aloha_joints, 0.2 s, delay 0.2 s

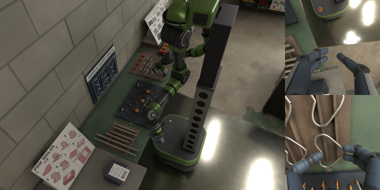R joints -12 -27 93 -16 -27 -157, 311 -188 831, 1 0 -100, -100 0 -1, 43, tips 0 -30 129, 12 30 130, -12 30 130. L joints 76 -22 106 -40 -82 -91, 71 471 920, 0 0 -100, -94 34 0, 22, tips 0 20 146, 12 -19 147, -12 -19 147. Torso joints 833. Base. Camera -177 1124 2211, 30 -57 -76, -91 -42 -4
[1.325, -0.380, 1.850, -0.700, -1.424, -1.583, 0.17, 0.000, 0.020, 0.146, 0.012, -0.019, 0.147, -0.012, -0.019, 0.147, -0.201, -0.471, 1.627, -0.276, -0.476, -2.741, 0.34, 0.000, -0.030, 0.129, 0.012, 0.030, 0.130, -0.012, 0.030, 0.130, 0.833, 0.000, 0.000, 0.000]

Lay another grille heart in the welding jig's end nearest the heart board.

[1.324, -0.379, 1.849, -0.701, -1.425, -1.583, 0.17, 0.000, 0.020, 0.146, 0.012, -0.019, 0.147, -0.012, -0.019, 0.147, -0.494, -0.367, 1.646, -0.465, -0.718, -2.386, 0.23, 0.000, -0.020, 0.125, 0.012, 0.022, 0.128, -0.012, 0.022, 0.128, 0.833, 0.000, 0.000, 0.000]
